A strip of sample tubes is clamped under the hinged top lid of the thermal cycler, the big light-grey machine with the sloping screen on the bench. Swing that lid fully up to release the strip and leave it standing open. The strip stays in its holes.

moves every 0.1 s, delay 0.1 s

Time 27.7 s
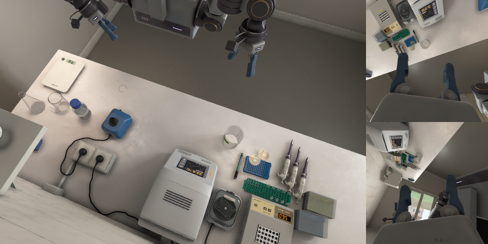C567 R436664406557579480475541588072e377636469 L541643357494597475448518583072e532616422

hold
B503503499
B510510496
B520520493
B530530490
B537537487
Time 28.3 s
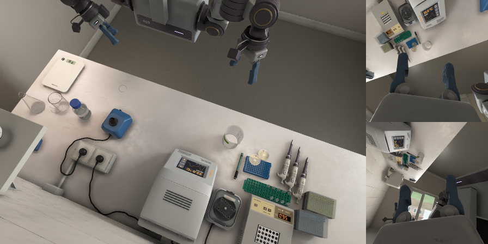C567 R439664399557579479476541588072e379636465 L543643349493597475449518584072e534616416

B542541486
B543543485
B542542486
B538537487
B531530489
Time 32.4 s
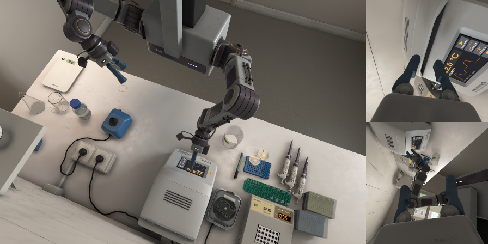C567 R450664363555579475483541590072e396636431 L508739302470550419518587547028e542651332

L489505474e486501501
L491503479
L493502482
L494500486
L496499489
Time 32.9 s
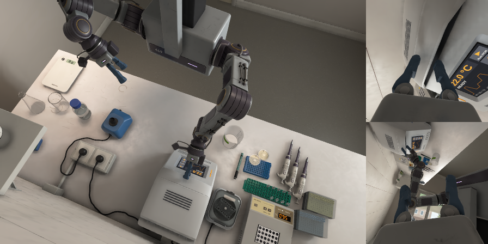C567 R450664363555579475483541590072e396636431 L504742292470550419518587547028e537652332

L496494492
L497488493
L497477492501500500500
L496467491502500500500
L495458487502500500500
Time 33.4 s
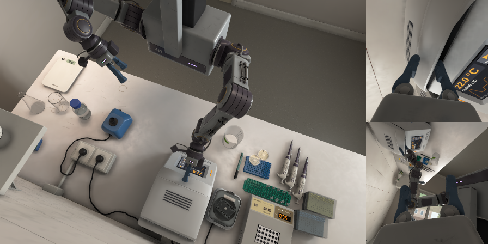C567 R450664363555579475483540590072e396636431 L503739290470552420518586548030e538650333

L493451483502500500500e513464521
L491445477501500500500
L489442472502500499500
L486441465502500499500
L484442460503500499500
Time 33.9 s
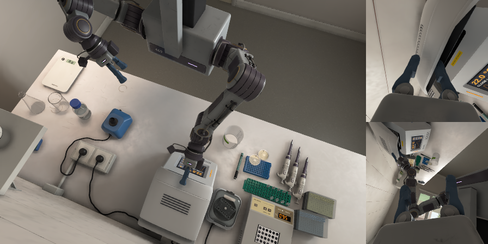C567 R450664363555579475483541590072e396636431 L501721284470555422519583552029e543636341

L481445453503500499500
L479450448503500499500
L478457445503500499500
L478464445503500499500
L479471448502500499500
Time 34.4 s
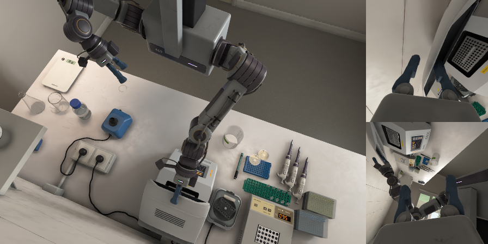C567 R450664363555579475483541590072e396636431 L494700265472561426521579557029e541633344

L481478450501500499500
L483484456501500500500
L486489463
L489493471500500500500
L492496478
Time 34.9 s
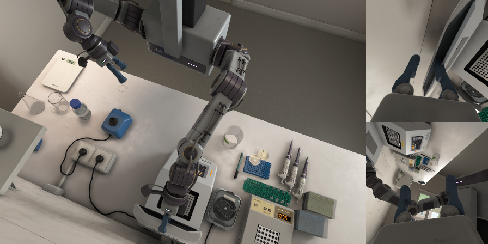C567 R450664363555579475483541590072e396636431 L486693246473565429522576560029e530644338

L495497486
hold
hold
hold
hold
L504495509499499500540
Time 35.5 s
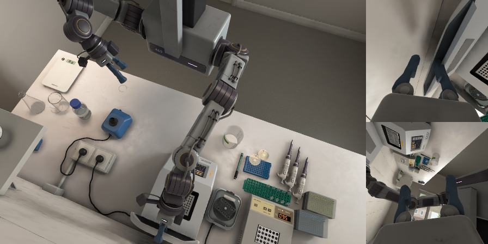C567 R450664363555579475483541590072e396636431 L485692241473565429523576561029e526651335

L509491523499499500540
L516488541500500500540
L522488554500500500540
L524489560501501500538
L524493561501500500500e536458535
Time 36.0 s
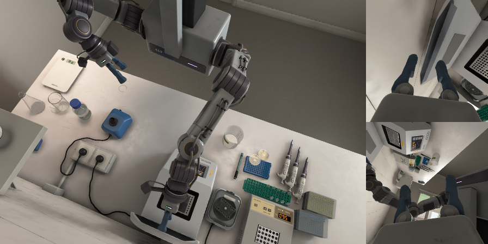C567 R450664362555579475483541590072e396636431 L488688251473564428522577560042e534638341

L521496554
L517498544
L511499529
L506500515
hold
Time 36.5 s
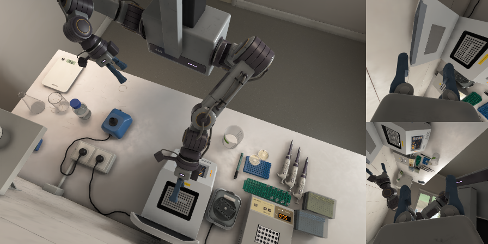C567 R450664363556579475483541590072e396636431 L496686271473564428522577560072e546625353

hold
hold
hold
hold
hold
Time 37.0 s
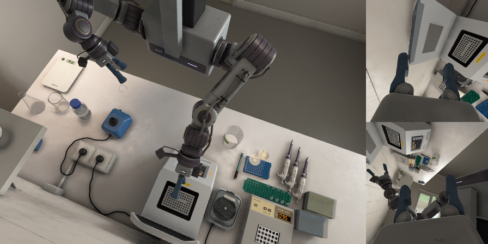C567 R450664363555579475483541590072e396636431 L497686273473564428522576561072e547624354

hold
hold
hold
hold
hold
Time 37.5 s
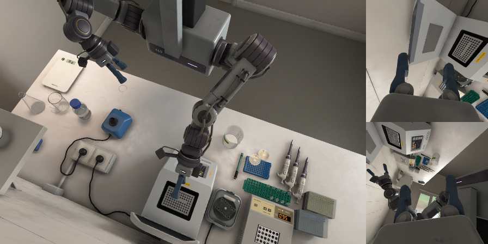C567 R450664363555579475483541590072e396636431 L497686273473565428522576561072e547624354

done
